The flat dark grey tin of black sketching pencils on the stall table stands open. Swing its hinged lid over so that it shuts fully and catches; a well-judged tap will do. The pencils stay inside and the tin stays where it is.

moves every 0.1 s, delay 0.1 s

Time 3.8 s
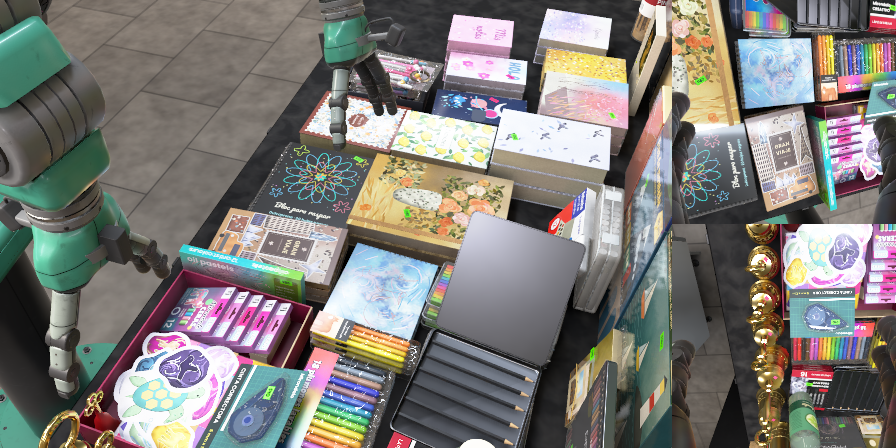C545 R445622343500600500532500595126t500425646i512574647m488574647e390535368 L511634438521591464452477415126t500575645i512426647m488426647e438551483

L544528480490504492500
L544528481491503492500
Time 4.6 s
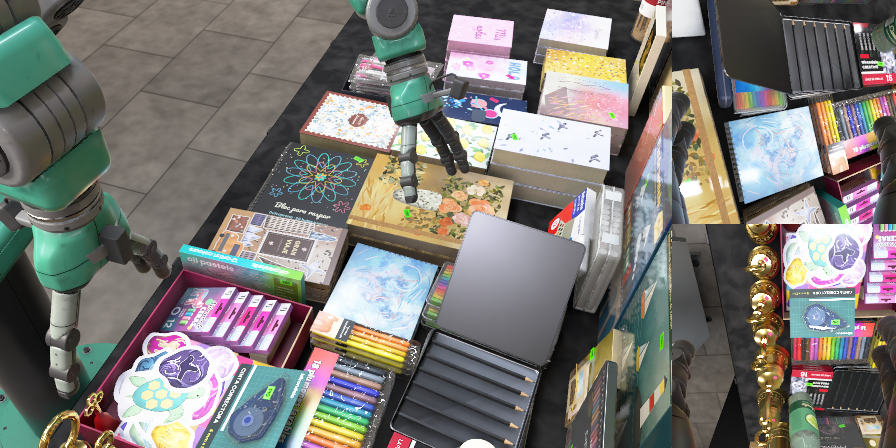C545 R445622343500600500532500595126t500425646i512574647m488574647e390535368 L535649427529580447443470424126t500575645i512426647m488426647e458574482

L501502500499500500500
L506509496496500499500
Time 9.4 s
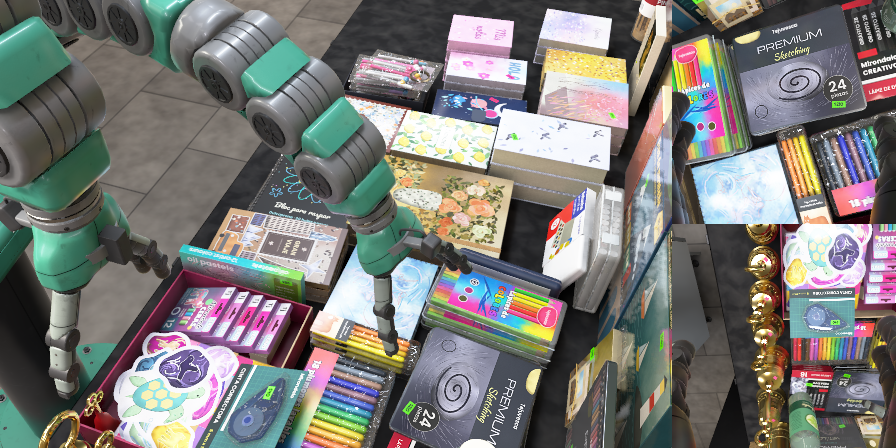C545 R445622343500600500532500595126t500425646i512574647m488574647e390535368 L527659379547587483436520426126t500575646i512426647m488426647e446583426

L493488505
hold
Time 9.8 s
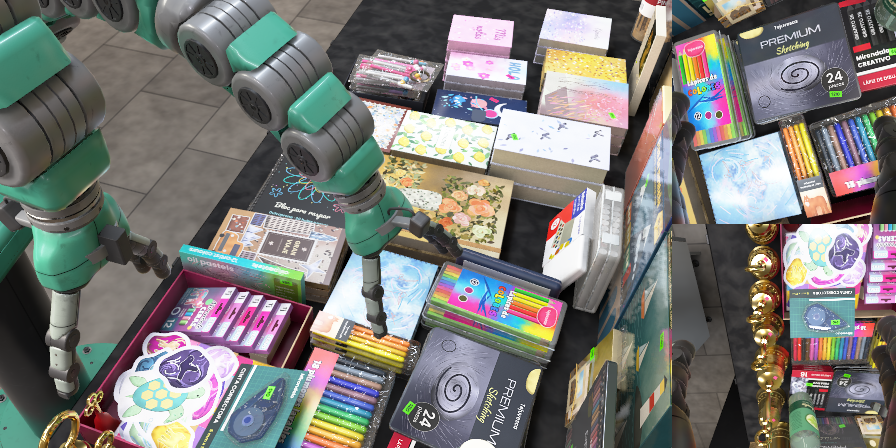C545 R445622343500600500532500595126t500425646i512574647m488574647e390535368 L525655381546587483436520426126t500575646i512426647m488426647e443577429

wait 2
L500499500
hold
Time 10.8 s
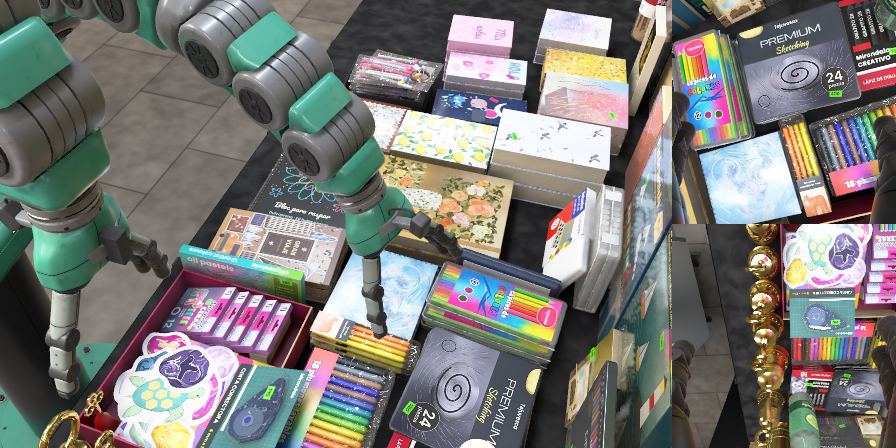C545 R445622343500600500532500595126t500425646i512574647m488574647e390535368 L525655381546587483436520426126t500575646i512426647m488426647e443577428

hold
hold
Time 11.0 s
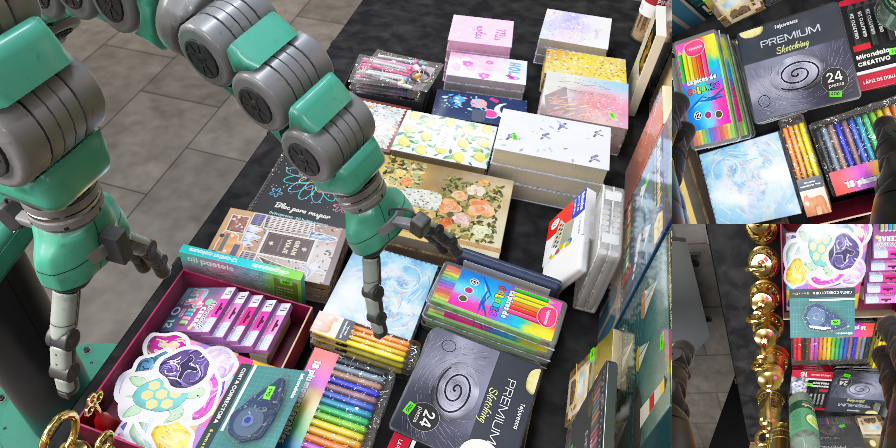C545 R445622343500600500532500595126t500425646i512574647m488574647e390535368 L525655381546587483436520426126t500575646i512426647m488426647e443577428

done
